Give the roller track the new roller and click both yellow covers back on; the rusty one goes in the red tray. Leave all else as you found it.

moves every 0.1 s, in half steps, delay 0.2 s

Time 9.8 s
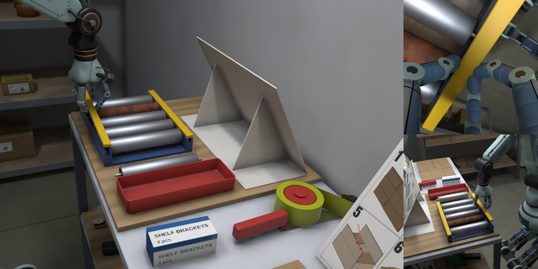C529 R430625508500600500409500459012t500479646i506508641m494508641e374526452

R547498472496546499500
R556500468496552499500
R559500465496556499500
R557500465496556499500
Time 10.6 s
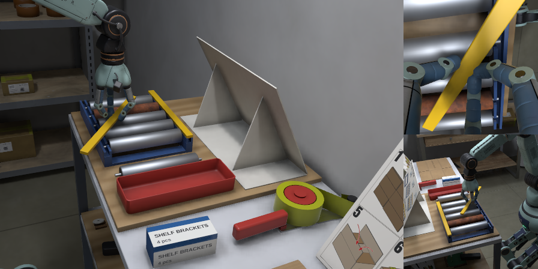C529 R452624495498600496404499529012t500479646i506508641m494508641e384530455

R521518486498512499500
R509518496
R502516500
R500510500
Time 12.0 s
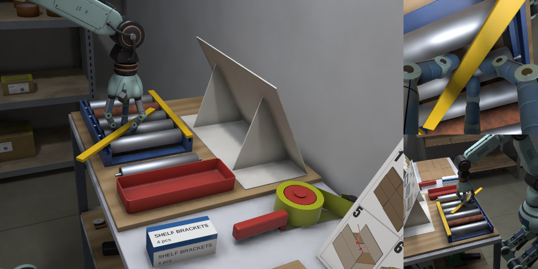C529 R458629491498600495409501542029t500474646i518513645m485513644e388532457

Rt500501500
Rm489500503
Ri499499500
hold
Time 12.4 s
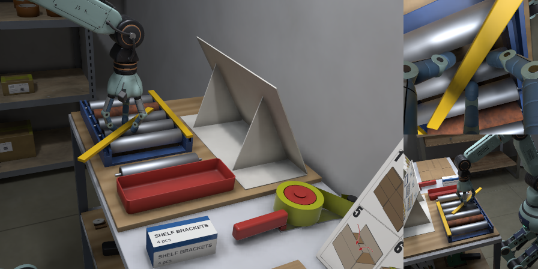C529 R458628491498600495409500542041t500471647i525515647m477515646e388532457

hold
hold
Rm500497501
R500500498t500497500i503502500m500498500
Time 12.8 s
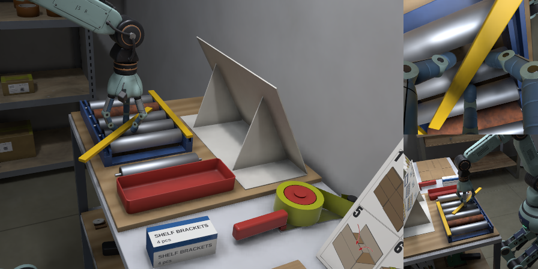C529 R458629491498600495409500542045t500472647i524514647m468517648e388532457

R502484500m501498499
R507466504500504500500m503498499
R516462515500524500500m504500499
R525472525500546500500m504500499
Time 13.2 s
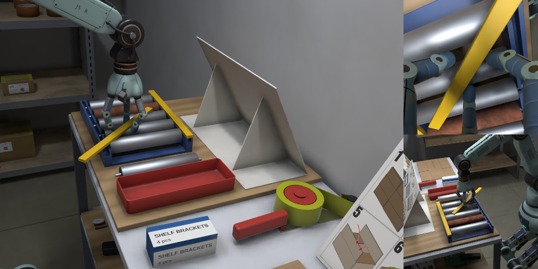C529 R458626491498600495409500542048t500469647i526515647m468515648e388532456

R532486531500560500500
R535496533502568500500m502500499
R535500533502572500500
R535500533501574498500
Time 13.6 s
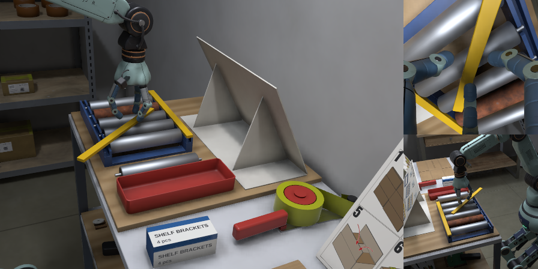C529 R464621497496600496430500572047t500469647i527516647m472515647e393535460

R535500533501572498500
R535500533500574498500
R535502533500572498500
R535502535500574498500
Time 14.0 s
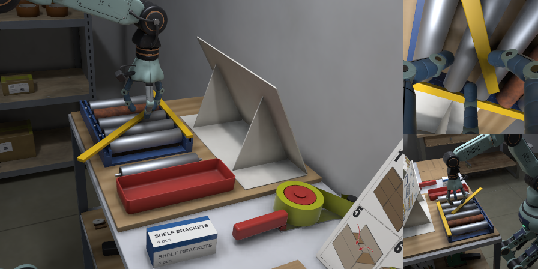C529 R471621503496600499473500596046t500469647i527516647m473515646e398539463

R535500533500572498500
R535500533499572496500
R535500533499574496500
R533500533500572498500
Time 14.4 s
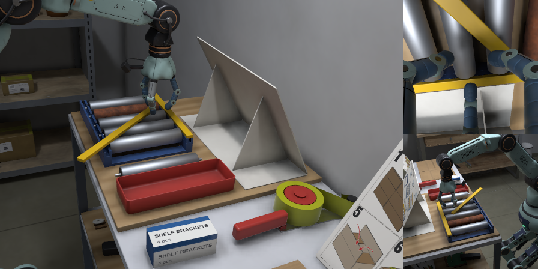C529 R479621511498600500535501594046t500469647i527516647m473515646e407548469

R535502533500572498500
R532506531500570498500
R522518521500552498500
R513528511500534498500
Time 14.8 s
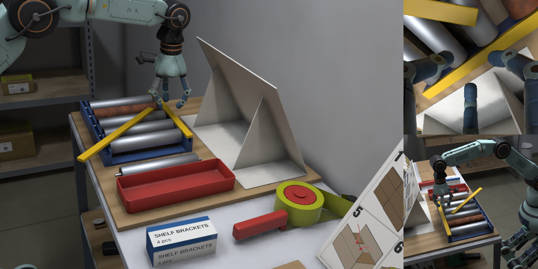C529 R486621518499600500575500566046t500469647i527516647m473515646e412554473

R505520505500516500500
R500508502500504500500
hold
hold
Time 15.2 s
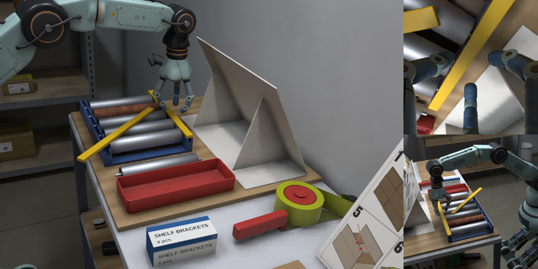C529 R489625521500600500590500543046t500469647i527516647m473515646e415560476

R501514496502500500500
R501528494
R499530496
R500524498
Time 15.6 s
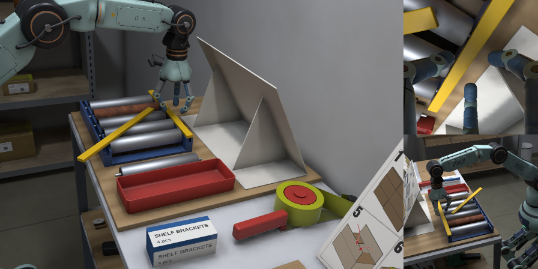C529 R489627521500600500590500543046t500469647i527516647m473515646e415559475

R500514500
hold
hold
hold
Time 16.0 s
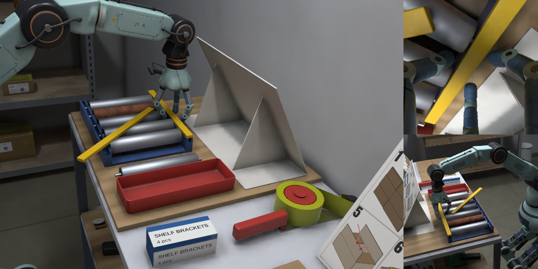C529 R489632520500600501590500543046t500469647i527516647m473515646e415559475

Rt500512500i489494500m510494500
Rt500513500
Rt500513500i489493500m510494500
Rt500501499i494496499m505497500
Ri494496499m500500499
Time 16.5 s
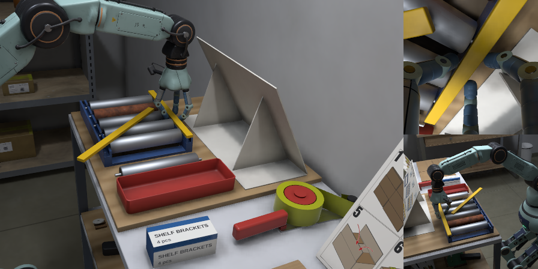C529 R489632520500600501590500543031t500477647i520512647m479512647e415559475

Rt500514494i487492492m512492493
Rt500524489i477486485m523486486
Rt500531484i472482478m529482479
Ri478481482m523482482
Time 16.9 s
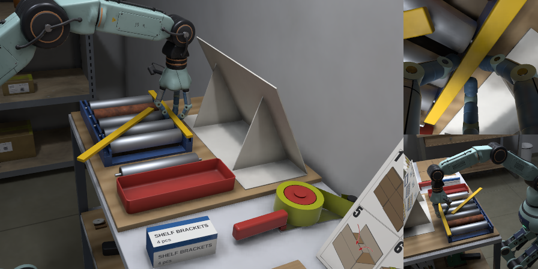C529 R489632520500600501590500543021t500479647i513510646m485510645e415559475

Ri484481486m516482486
Rt500528485i486481486m515481486
Ri486480486
Rt500528484m514480486
hold
Ri487479486m513480486
hold
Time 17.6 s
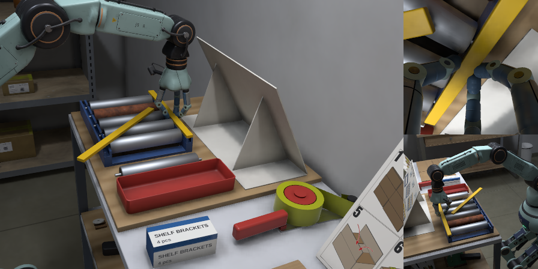C529 R489632520500600501590500543013t500479647i507509643m492509643e415559475

Rt500529484i488479487m512479487
hold
R500496500t500529483i489478487m511479487
R500492500
R500486500t500530483i490478488m511479488
R500476500
R500472498i491478488m510479488
R500480500
R500486500t500529484i479484482m520485483
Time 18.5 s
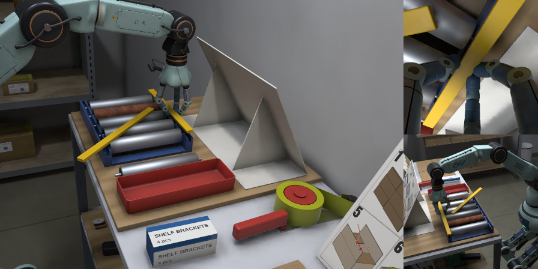C529 R489628520500600501590500543012t500479647i507508643m492508643e415559475

hold
R500498500
hold
hold
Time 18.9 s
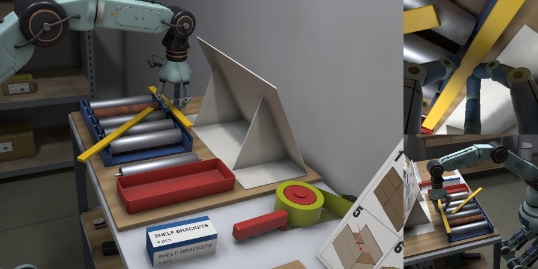C529 R489626520500600501590500543012t500479647i506508643m493508642e415558475

R499486496500508500500
R495472489502516500500
R488476470502530501500
R482488453502544501500
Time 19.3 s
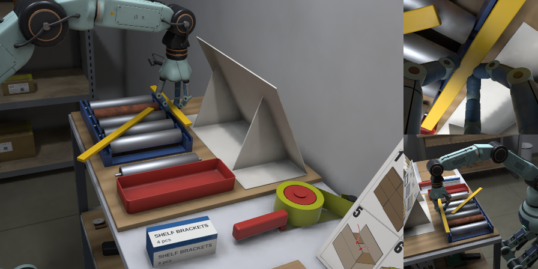C529 R489624519500600501592499539012t500479647i505508643m494508642e415558475

R480496445504552501500
R479498441504556501500
R479500441504556501500
R479502441504554501500
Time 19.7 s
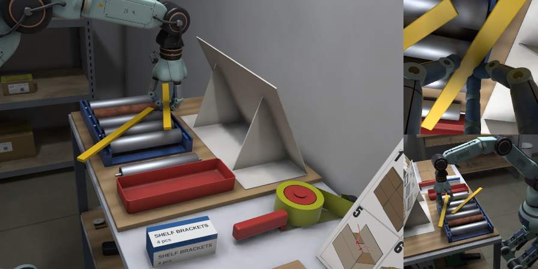C529 R485622509500600504600499506012t500479647i505508643m494508642e409550468

R480508445502546500500
R480514451502536500500
R488522468500518500500
R494526485
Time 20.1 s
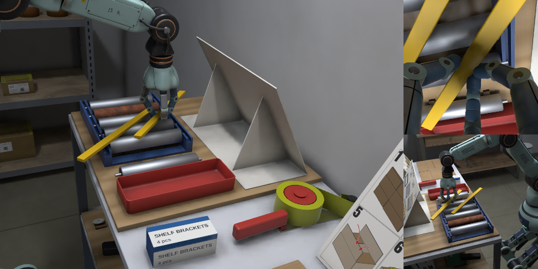C529 R481623497502600506595500469012t500479647i505508643m494508642e402541461

R499524496
R500518498
R500508500500500500500
hold
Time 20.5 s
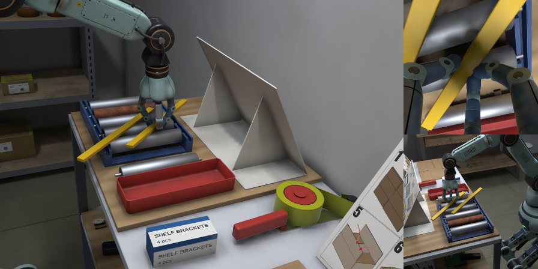C529 R480628494503600506593500464011t500479647i505508643m494508642e401540459

hold
R500502500t500523489i485488488m514488489
Rt500508497i495495497m505496497
Rt500499500i501500500m499500500
Rt500497500i503501500m498501500
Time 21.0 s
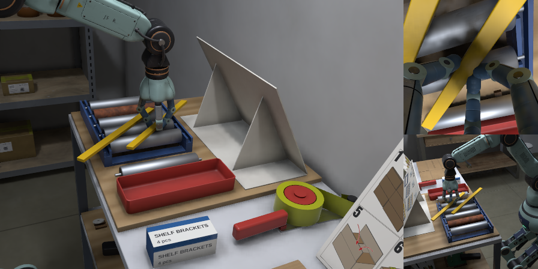C529 R480629494503600506593500464012t500479647i505508643m493508642e401540459

Rt500496499i504502500m496502500
Rt500493499i514505502m487505503
Rt500494499i518505503m484505504
Rt500498500i513503503m488503504
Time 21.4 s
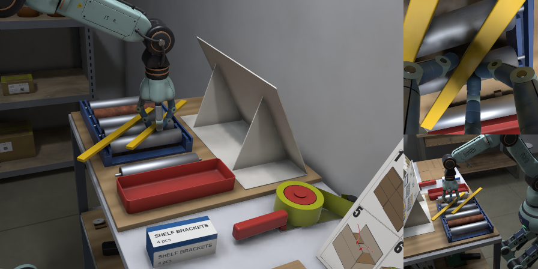C529 R480629494503600506593500464023t500473647i511511643m488511643e401540459

Rt500501500i506501502m490503503
Rt500502500m491503503
Rm490503503
Rm490503503
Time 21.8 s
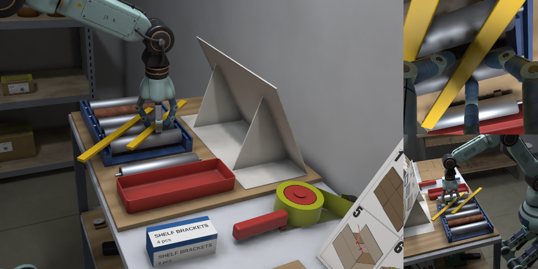C529 R480628494503600506593500464037t500471647i524514646m481513645e401540459

Rm491502503
Rm494500502
hold
R500496500t500494500i506503500m494502500
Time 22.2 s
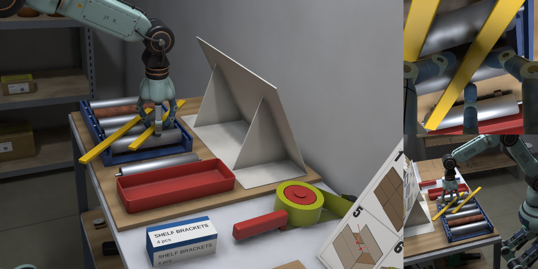C529 R480629494503600506593500464044t500472647i524514647m471516648e401540459

R499480502t500491500i508505500m492505499
R494462508500504500500m497503499
R481462525500514500500m501501499
R465474544498526500500i502501500m503500499
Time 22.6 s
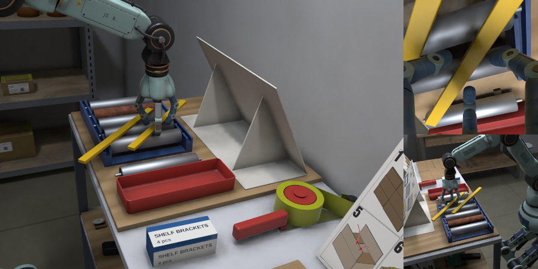C529 R479626494503600506593500464057t500465647i530517647m464519648e401540459

R447488562497542503500
R437496577497554503500
R432500583497558503500
R432500583497558505500
